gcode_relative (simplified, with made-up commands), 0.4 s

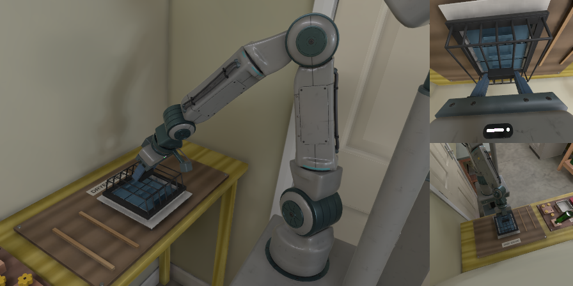R 516 52 110, 52 -3 -85, 5 100 -1, 55. Camera -7 673 646, 39 -79 -48, -87 -48 8

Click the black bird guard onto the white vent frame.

G91 G1 X0.4 Y-0.5 Z-7.9 A0.0 B0.0 C0.0 S44.0
